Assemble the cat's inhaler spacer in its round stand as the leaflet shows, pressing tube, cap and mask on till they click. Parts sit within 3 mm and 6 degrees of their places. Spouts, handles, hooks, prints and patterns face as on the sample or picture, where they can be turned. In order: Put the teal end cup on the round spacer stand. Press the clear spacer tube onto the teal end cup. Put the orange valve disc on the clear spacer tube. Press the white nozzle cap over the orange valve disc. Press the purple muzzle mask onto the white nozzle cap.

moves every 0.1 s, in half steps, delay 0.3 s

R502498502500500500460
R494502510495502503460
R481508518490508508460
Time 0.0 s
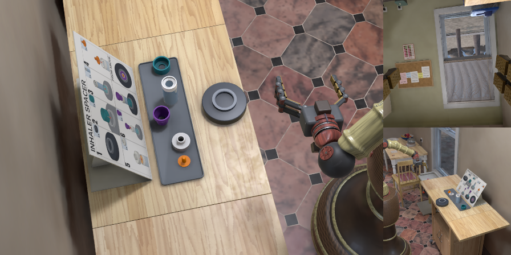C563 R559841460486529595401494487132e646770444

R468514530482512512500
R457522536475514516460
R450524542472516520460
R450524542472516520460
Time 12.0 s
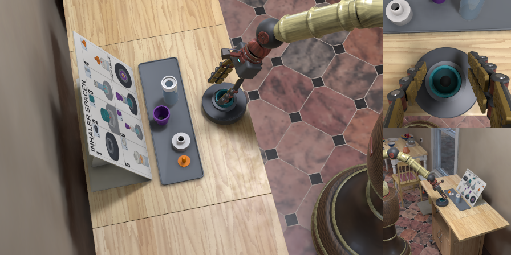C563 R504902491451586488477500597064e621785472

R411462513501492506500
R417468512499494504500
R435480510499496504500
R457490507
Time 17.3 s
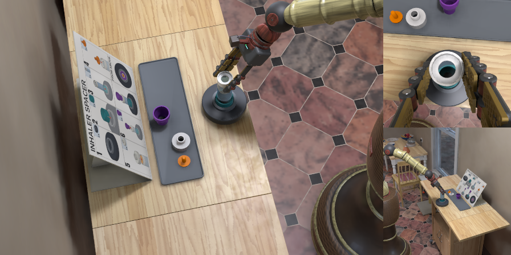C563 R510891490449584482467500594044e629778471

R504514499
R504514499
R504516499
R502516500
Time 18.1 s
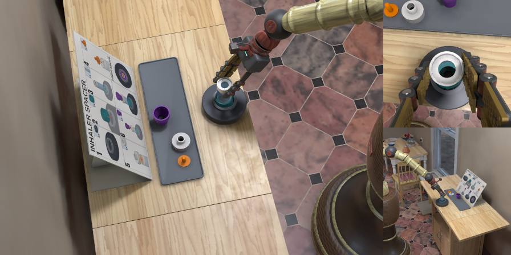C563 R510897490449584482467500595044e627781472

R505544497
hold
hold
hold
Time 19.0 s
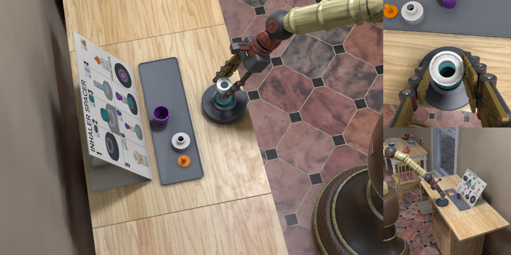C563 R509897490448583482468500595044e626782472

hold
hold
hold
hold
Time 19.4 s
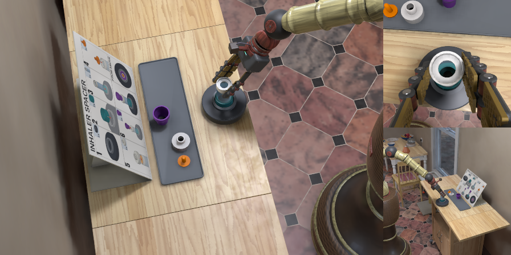C563 R509898490449584482467500595046e626781472

R502492500
R502480500
R502462500
R499442496500498500500e509482494
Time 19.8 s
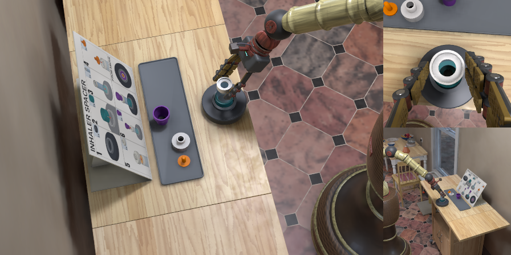C563 R510898490449584483468500595055e627781472

R495430489500498500475e510482492
R483446467500498498500
R465470444
R450502423500496498500
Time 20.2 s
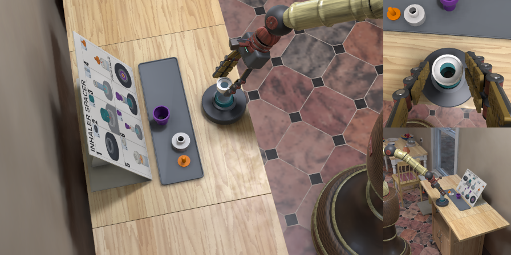C563 R510891490449584483467500594055e629778471

R442522412500496500500
R443536408
R445540410500498500500
R448544413500496500500
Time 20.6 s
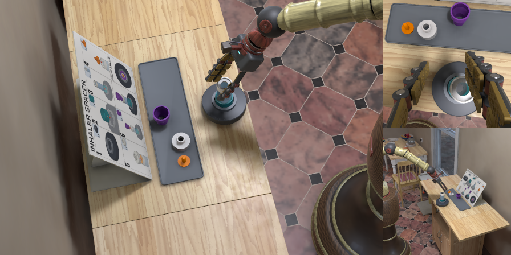C563 R503884479451585482466500594054e626775468

R449550415
R450554419500498502500
R453554424500498502500
R464546440
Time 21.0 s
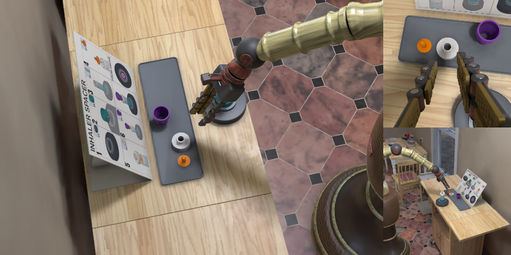C563 R491893460453586481464500593030e613780463

R475536458498498500500
R487520478
R496508493
R502502500
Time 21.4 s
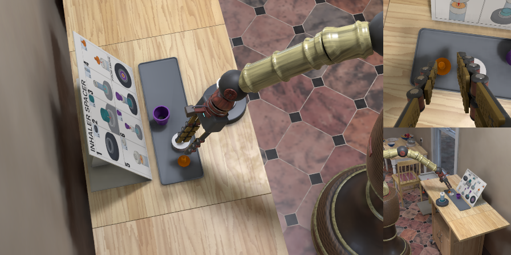C563 R480905444453586482462499593030e602788457

hold
R502498502
hold
hold
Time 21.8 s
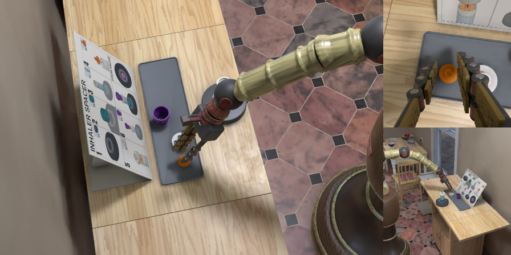C563 R478908441453586481462500592030e599790456

hold
R503496503
R501496506
hold
hold
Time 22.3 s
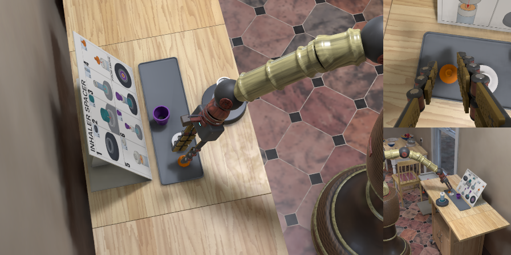C563 R478909441453586480462500592030e599790456

hold
R502506502
R502518502
R503528503
R503528503500500502481
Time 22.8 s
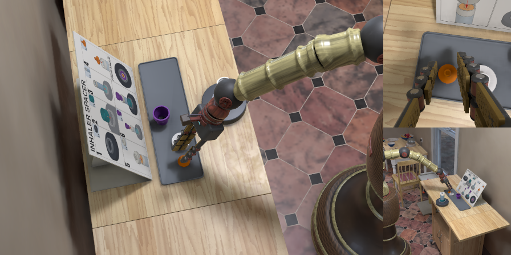C563 R478909441453586480462500592030e599791456

R504524501
R504518501
R502508502
hold
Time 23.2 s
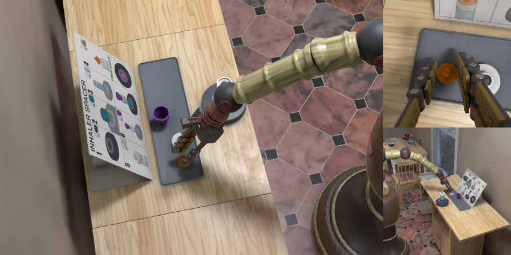C563 R478914441453586481462500592030e597794456

hold
R502494502500500500495
R502496502500500500496
R502496502
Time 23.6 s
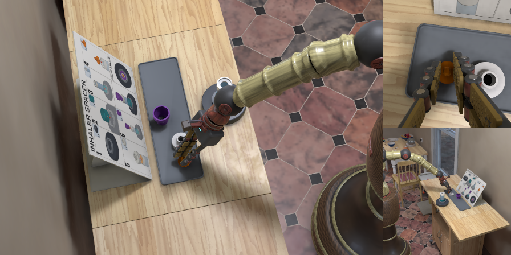C563 R478917441453586481462500592014e596795456

R502496502500500500496
hold
hold
hold
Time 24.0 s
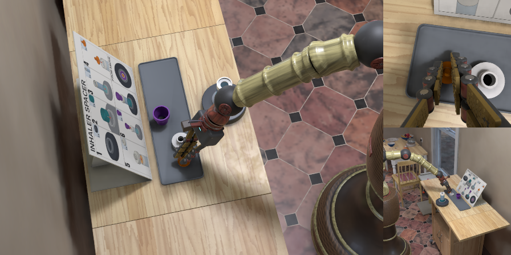C563 R478917441453586481462500592012e596795456

R505482503
R506466507
R514442519
R526430535
R534420552
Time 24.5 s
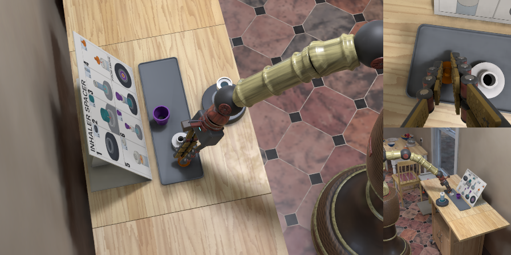C563 R478915441453586481462499592012e597793456

R543422564
R546428572
R550436577
R552442579
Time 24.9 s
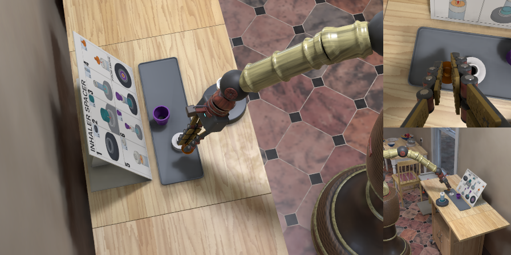C563 R484901449452586481462499592012e607783460

R553446583500500498500
R555450584
R556456586
R555464584
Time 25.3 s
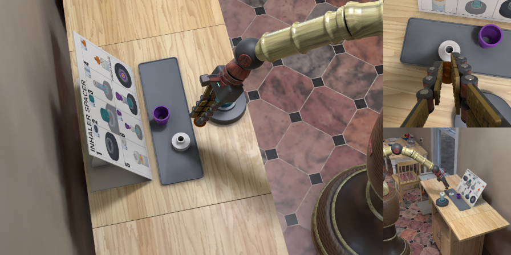C563 R492890463452586481462499592012e615777464

R552476581
R542494562
R527506541
R514512519
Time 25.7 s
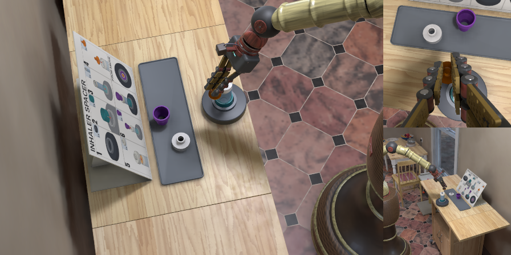C563 R504880483452586480462500592012e627771470

R506508507
R504502501
Re504530499
Re504530499
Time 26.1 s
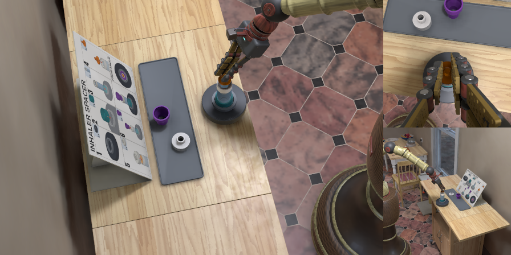C563 R509881490453586480462500592012e628771472

hold
hold
Re497518503
hold
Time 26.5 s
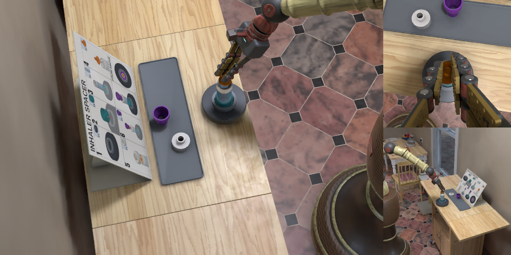C563 R509882491453586481462500592012e628772472

R502498498
R502500498
hold
hold
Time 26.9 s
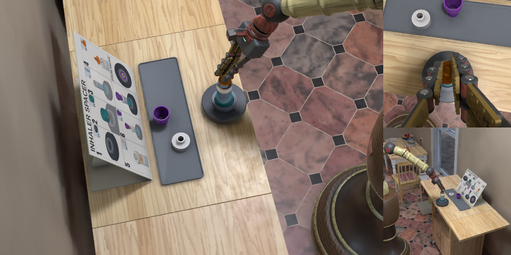C563 R509882491453586481462500592012e629773472

R504496499
hold
R502502500
R502514500
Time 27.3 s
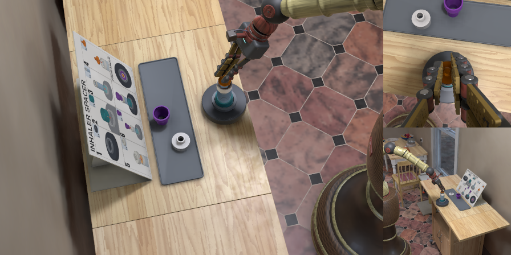C563 R509882490453586481462500592012e628773472

R502522500
R502520500
R502510500
R502502500
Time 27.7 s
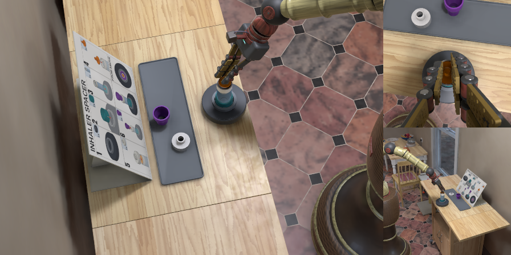C563 R509885490453586481462500592012e628773472

hold
hold
R502496502500500500512
Re498520502
hold
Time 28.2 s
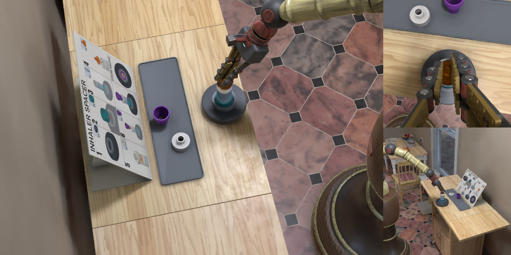C563 R509887490453586481462500592012e627775472

hold
hold
R502498500
hold
hold
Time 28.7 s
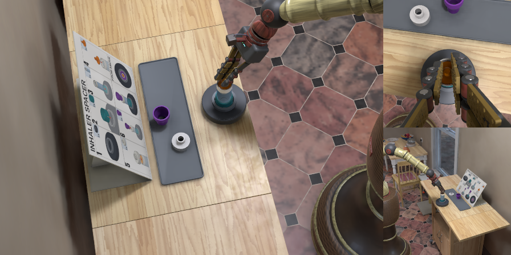C563 R509887490453586481462500592015e627776472

R502490500500498500540
R502478500500498500540e500500500
R494472491500498500540e495500497
R481482478500498500534e481504498
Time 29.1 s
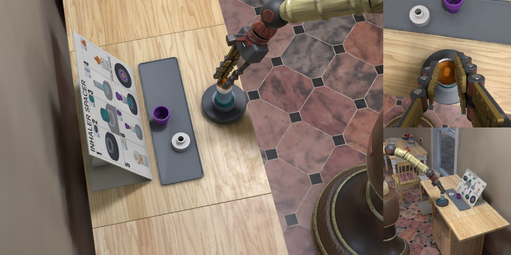C563 R509887490453586481462500592024e627776472

R463500461500496498500e460512496
R445522444502494498500e441522494
R437536436502494498500e433532492
R434542432500494500500e430536489
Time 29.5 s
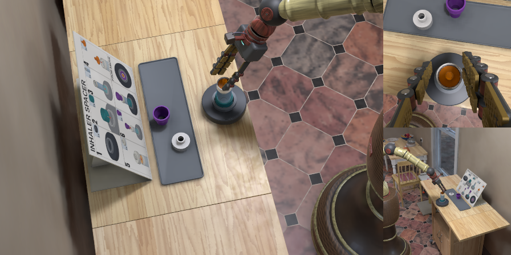C563 R506883487454586480460500592056e625776471

R438546434500494500500e428542489
R438546434500492500500e427546485
R441548437500492500500e427550485
R444550441502494500500
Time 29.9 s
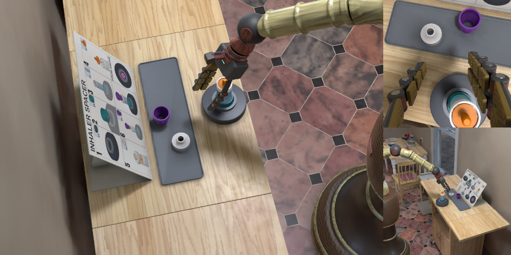C563 R494891475457588479456500590064e615780469

R453542453500496500500
R468532466500496500500
R484520481
R494508493
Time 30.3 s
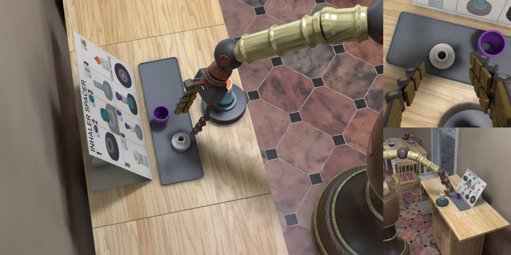C563 R481902462459589477452500588068e601789466

R500502500
hold
hold
hold
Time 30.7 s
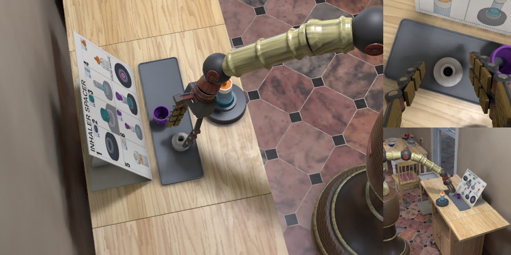C563 R476908456460589477450500587068e595794464

hold
hold
R503494503
hold
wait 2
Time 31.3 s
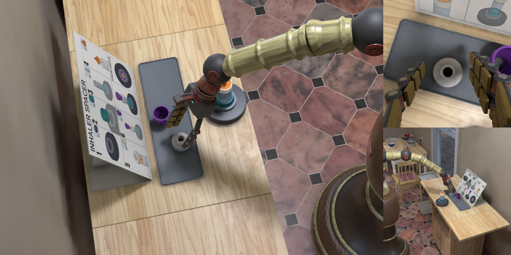C563 R476908456460589477450500587068e595794464

R504510501
R504526501
R504540499
R500540500500500502477
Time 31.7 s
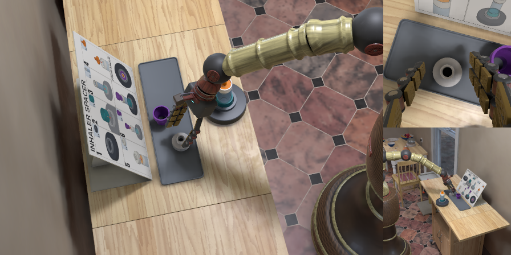C563 R476908457460589477450500587068e595794464

R502534502
R503520503
R505508503
hold
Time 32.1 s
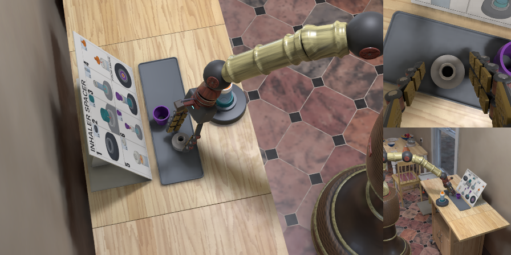C563 R476916456460589477450500587068e593798464

Re492518502
R502496502500500500490
R502496502500500500490
R502496502500500500490
